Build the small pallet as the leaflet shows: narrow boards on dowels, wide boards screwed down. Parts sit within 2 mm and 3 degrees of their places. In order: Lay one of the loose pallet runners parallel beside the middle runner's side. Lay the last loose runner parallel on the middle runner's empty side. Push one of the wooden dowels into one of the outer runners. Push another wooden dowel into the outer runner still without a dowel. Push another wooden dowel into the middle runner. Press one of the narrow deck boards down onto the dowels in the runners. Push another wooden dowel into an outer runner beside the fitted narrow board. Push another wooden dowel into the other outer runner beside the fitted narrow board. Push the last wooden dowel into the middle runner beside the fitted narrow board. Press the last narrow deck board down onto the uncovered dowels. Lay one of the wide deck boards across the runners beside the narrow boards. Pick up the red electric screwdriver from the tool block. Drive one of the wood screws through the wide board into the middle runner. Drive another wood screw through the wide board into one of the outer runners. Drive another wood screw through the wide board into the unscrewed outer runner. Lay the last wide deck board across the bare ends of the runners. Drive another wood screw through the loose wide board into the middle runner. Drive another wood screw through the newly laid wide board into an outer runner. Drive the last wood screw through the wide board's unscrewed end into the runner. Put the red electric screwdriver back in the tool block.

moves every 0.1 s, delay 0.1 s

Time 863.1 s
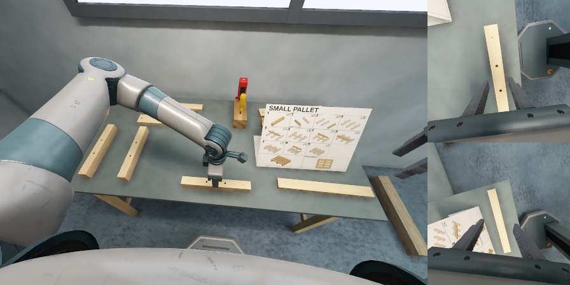C554 R640614315500600500452500412076e664549233 L499662323500600500492500400050e424566349 E505554

L499526500e505517497
L499526499
L499525499
L499523499
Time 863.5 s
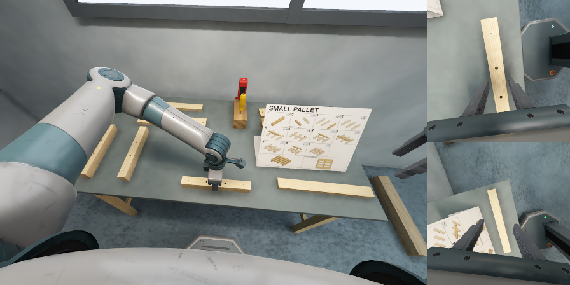C554 R640614314500600500452500412076e664549233 L499671323500600500492500400050e425572348 E505554

L498517499
hold
hold
hold
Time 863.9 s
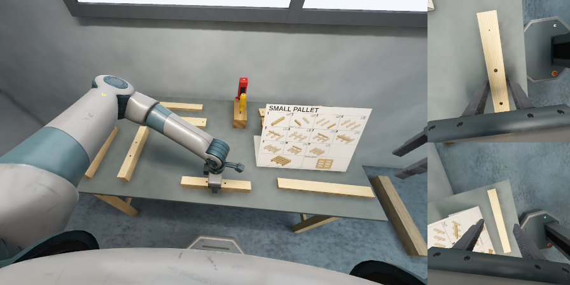C554 R640614314500600500452500412076e664549233 L499678323500600500492500400050e425576347 E505554

hold
L499499500500500500460
L499499500500500500460
L500499500500500500461
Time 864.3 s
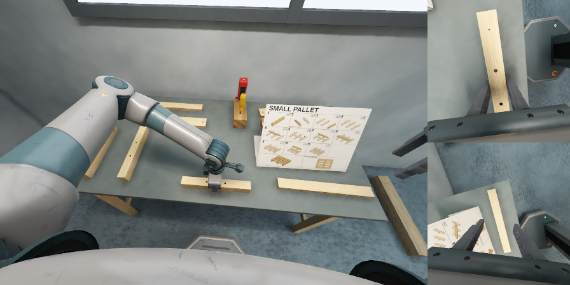C554 R640614315500600500452500412076e664549233 L499678323500600500492500400039e425576347 E505554

hold
L500496499
L499482499
L499464499
L498449500
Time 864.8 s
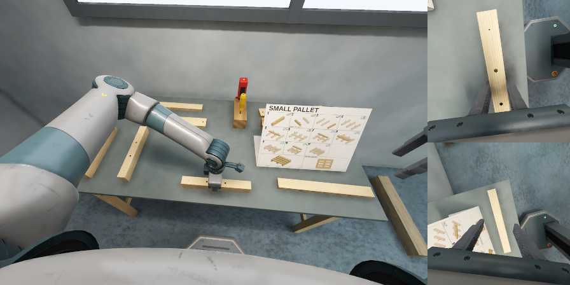C554 R640614315500600500452500412076e664549233 L499678323500600500492500400035e425575347 E505554

L496444501500498500500e494461506
L488453506500492500500e485466503
L479467512500485500500e475475499
L472482518500479500500e467487495
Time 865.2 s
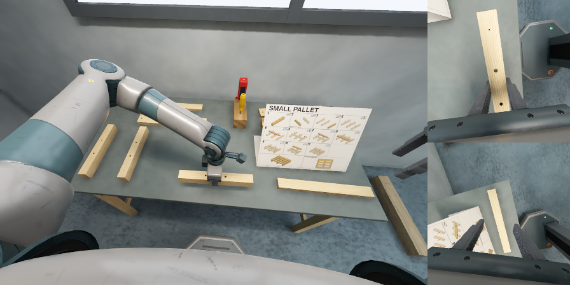C554 R640614314500600500452500412076e664549233 L498661324500600500494500400035e422564349 E505554

L468491521500476500500e464492493
L467496522500475500500
L467498522500475500500
L468498521500475500500
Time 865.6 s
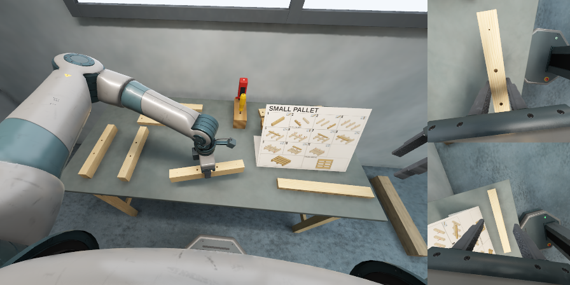C554 R640615315500600500452500412076e664549233 L490657329500600500516500401035e411561347 E505554

L467499521500475500500
L467499521500475500500
L466499522500475500500
L467499522501475500500
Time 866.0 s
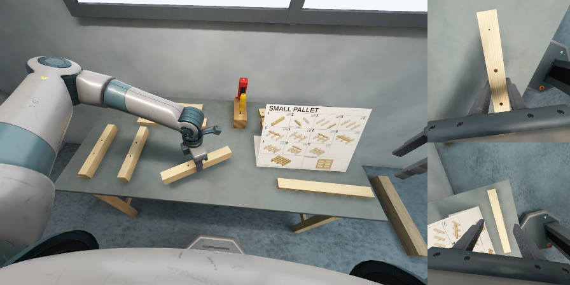C554 R640615314500600500452500412076e664549232 L480657337500600500543500410035e399561343 E505554

L467498522501475500500
L467498521501475500500
L467498521500475500500
L467499521500475500500e476496487
